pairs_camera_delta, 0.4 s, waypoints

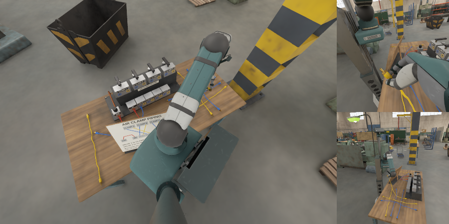R 255 -152 791, 23 93 30, -97 25 -4, 8, tips 14 34 124, 20 60 126, 4 54 125. Base. Head -51 63. Camera 1811, 0 -45 -89

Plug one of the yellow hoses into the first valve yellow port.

position x=-32 y=-48 z=-136 rotation rx=+5.5 ry=+12.0 rz=-1.7 grip=-8 thumb thumb_x=+4 thumb_y=+25 thumb_z=-9 index index_x=+0 index_y=-17 index_z=-6 middle middle_x=+1 middle_y=-8 middle_z=-4 | base forward=+0 left=+0 turn_left=+0.0 | head pan=+0.1 tilt=+0.0
